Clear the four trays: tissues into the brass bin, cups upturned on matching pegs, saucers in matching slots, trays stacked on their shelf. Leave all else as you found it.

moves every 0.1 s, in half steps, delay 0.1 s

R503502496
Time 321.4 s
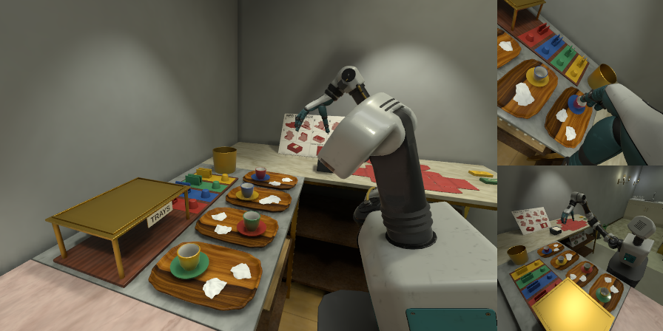C519 R567542481500600500405500530096t515488623i521606624m504606625r487607622l472604602e630554436

hold
Ri501500500r500489501l500498501
Ri502500500m501500500r500458494l502476507
Ri502500500m502500500r502437467l506446496
Rm502500500r503452448l507440467
Rl504464455
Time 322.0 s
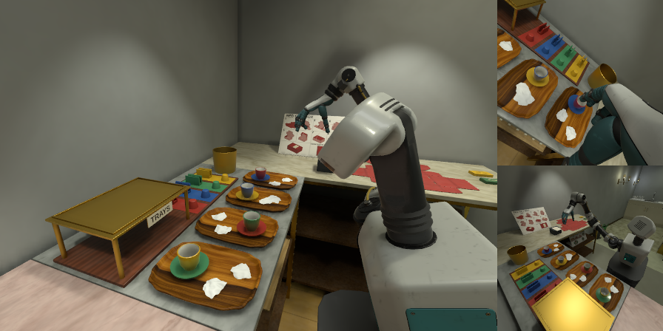C519 R567542481500600500405500530096t515488623i523605624m505606625r488560612l475574609e630554436

Rl501491466
Rl500501486
Rr500500495
R503498496l501501497
R503490496r500500498e492482503
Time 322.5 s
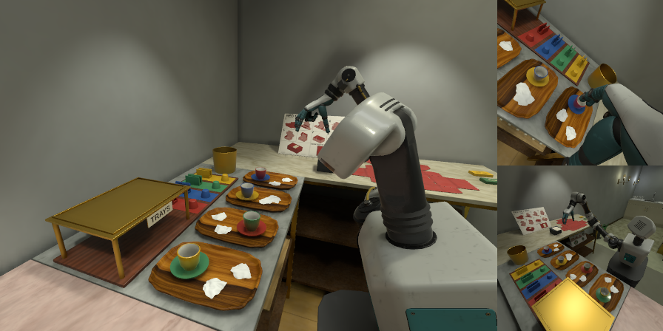C519 R567542481500600500405500530096t515488623i523606624m506606625r490540569l478538561e630554436

R505480493500500502500r500500499e495474505
R507468493e497466508
R505462495e497456508
R505454495e499446506
R503450494e502434502
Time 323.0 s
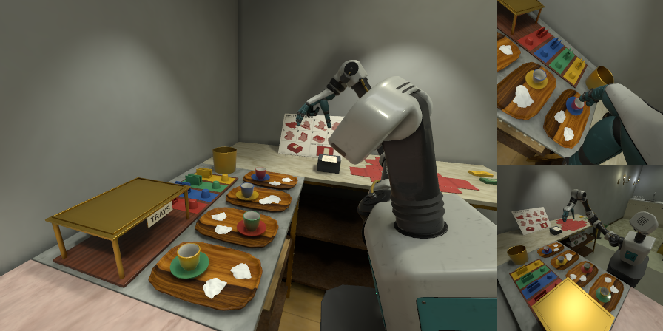C519 R568536480499600500405500530096t515488623i523606624m506606625r490540566l479539559e631548436

R501444494e507418491
R501444496e507414489
R503450496e501430496
R503454496e500434500
R501456496e500436500
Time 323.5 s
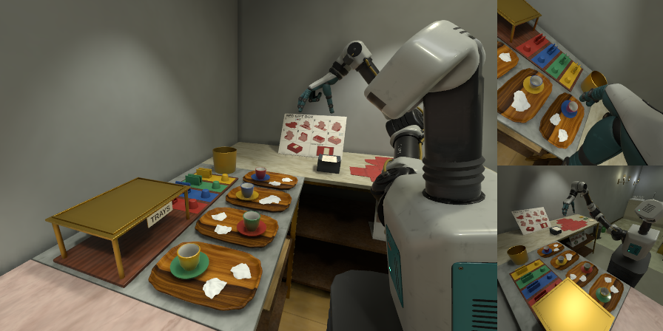C519 R569522480500600500405500530096t515488623i523606624m506606625r490540566l479539559e635530434

R501456494e500434498
R503454494e500432498
R503454494e500430496
R503458496e498436500
R501460496e496436500
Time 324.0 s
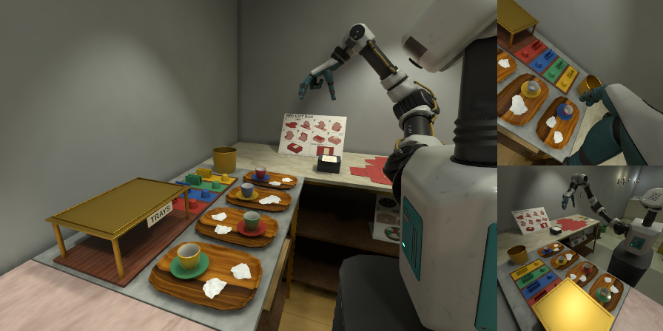C519 R569510480500600500405500530096t515488623i523606624m506606625r490540566l479539559e638516433

R501458496e498432496
R503456494e497426492
R503458494e497430494
R503458494e496430497
R503458494e494430497
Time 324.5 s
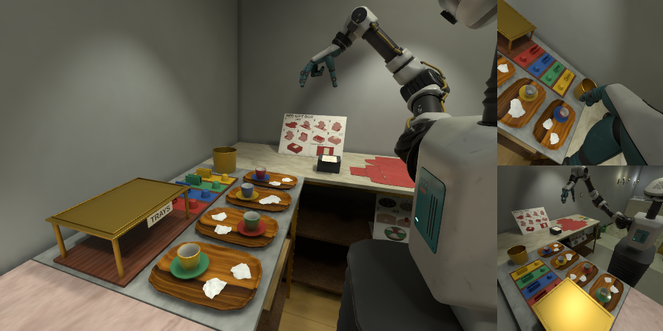C519 R569498480500600500405500530096t515488623i523606624m506606625r490540566l479539559e640502432

R503460494e493430495
R503460494e493430493
R503462494e491432495
R503464494e490434497
R503464494e490434497
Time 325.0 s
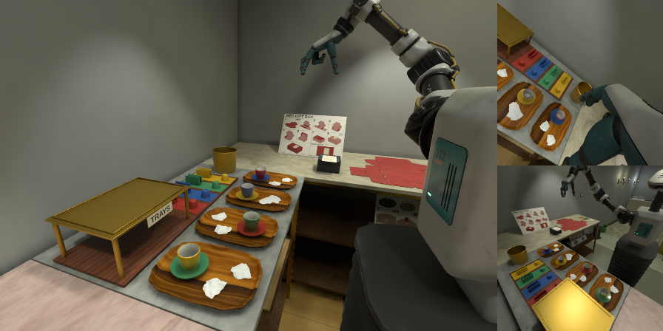C519 R568487480500600500405500530096t515488623i523606624m506606625r490540566l479539559e642488431

R503464494500500500500e490434497
R503464494e488434498
R503464494e488436498
R503468494e488442501
R503474494e487454508
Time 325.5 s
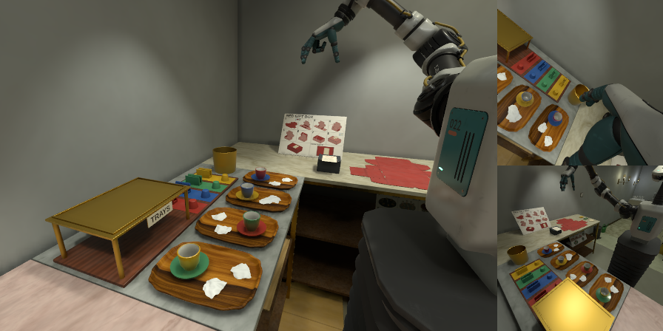C519 R568478480500600499405500530096t515488623i523606624m506606625r490540566l479539559e643476430

R503484494e487466508
Re487474506
hold
hold
hold
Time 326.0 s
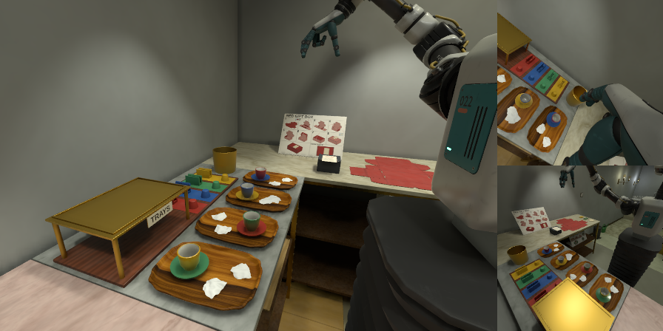C519 R567473481500600499405500530096t515488623i523606624m506606625r490540566l479539559e643473432

hold
hold
R500510500500502500500t500506501i500491501m500493500
R493518511502506502500t500512501i500485501m500488500
R484522530511510509500t500513501i500487500m500488500
